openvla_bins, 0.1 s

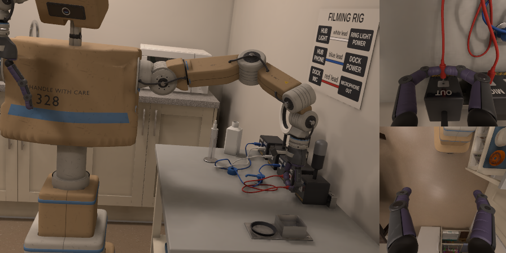R -444 -59 936, -11 96 26, 99 7 15, 126, tips 0 -74 146, 0 74 147. L 317 203 1303, -12 96 26, -13 -27 95, 4, tips 0 11 128, 0 -10 129. Base. Camera 533, 11 -96 -26

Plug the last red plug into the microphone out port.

128 128 128 128 128 128 255 128 128 128 128 128 128 129 128 128 129 127 128 0 128 128 128 128 128 128 128 128 128
